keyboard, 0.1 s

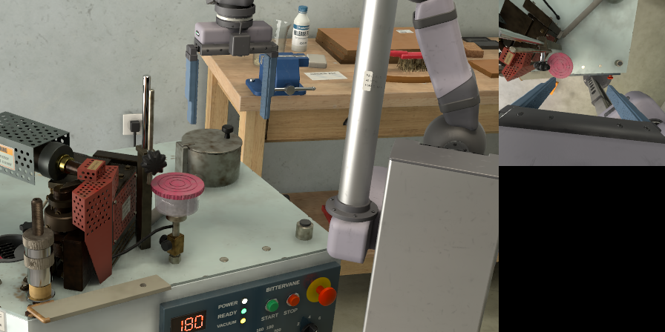R 1 539 1413, 1 100 0, 94 -1 33, 128. Camera 850, 3 41 91, 100 -7 0

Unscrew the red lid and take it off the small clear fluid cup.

> a13 f17 s6 q4
